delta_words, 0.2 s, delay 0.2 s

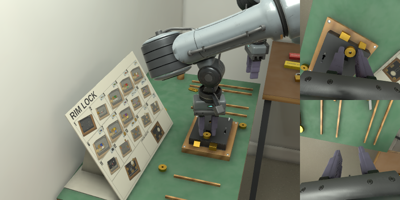R 369 694 1335, 0 100 0, -7 0 100, 40. L 170 750 1045, 0 100 0, -100 0 0, 28. Base. Camera 826, -1 52 86, 100 2 0

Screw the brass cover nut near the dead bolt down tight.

R right 0 L down 12 ccw 3 close 28 B500500500
